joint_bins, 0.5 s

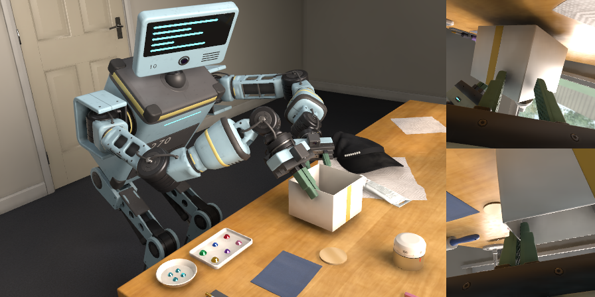R joints 119 12 -51 65 30 -83 39, 809 -144 101, 71 -6 -70, 6 100 -2, 2. L joints 137 26 -103 83 43 -10 56, 746 -16 87, 65 -71 -27, 74 67 0, 41. Torso joints 182. Camera 1289 -948 607, -64 67 -38, 74 67 -6

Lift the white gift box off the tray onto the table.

125 131 123 131 129 131 133 75 120 128 132 127 123 128 127 175 128
